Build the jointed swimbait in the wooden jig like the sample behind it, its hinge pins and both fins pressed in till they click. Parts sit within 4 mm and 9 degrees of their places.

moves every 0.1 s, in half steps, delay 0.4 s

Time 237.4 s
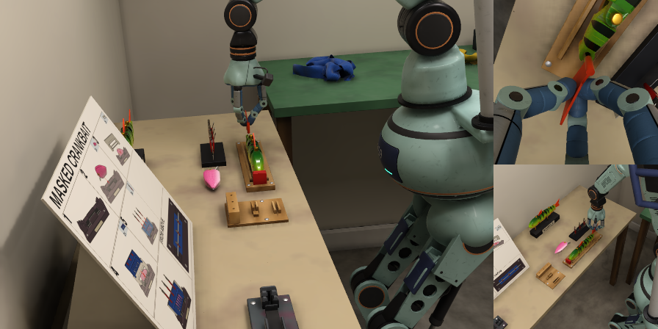C522 R493623617499600501401499489000t500493645i505504645m496504646e548492613

R499506499
R499508499
R500510500
hold
hold
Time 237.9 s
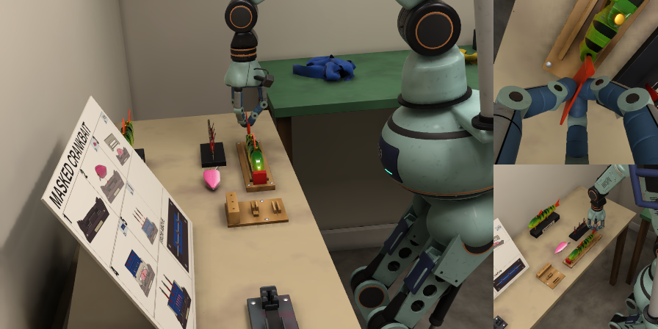C522 R493624617499600501401499489000t500493645i505504645m496504646e547492613

hold
R500508500
R500514500
R500516500
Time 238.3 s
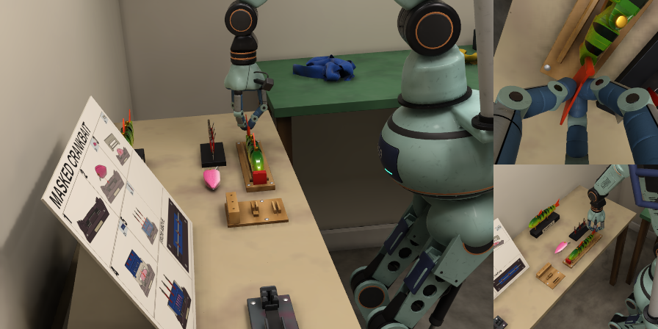C522 R493625617499600501401499489000t500493645i505504645m496504646e546493613

R500516500
R500516500
R500514500
R500510500
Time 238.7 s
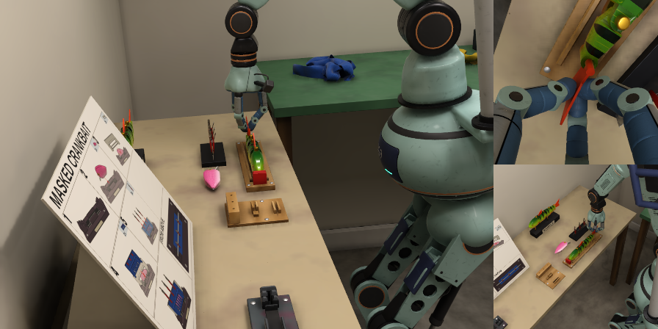C522 R493628617499600501401499489000t500493645i505504645m496504646e545494613

R500506500
R501504501
hold
R500502500
